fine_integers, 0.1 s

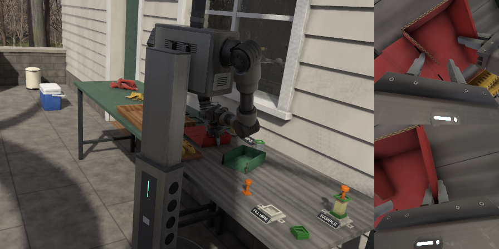R 416 76 20, 36 2 -93, -26 -96 -12, 9. L 457 185 64, -5 -36 -93, -86 -45 22, 56. Base. Camera -1098 -1022 724, 71 63 -31, 68 -72 9
41586,7597,1958,-29867,4278,-5521,891,45656,18475,6361,24105,-14028,2016,5612,0,0,0

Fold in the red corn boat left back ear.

41621,7624,1929,-29866,4252,-5485,0,46098,15477,6333,23861,-11832,1524,5603,-1,0,2
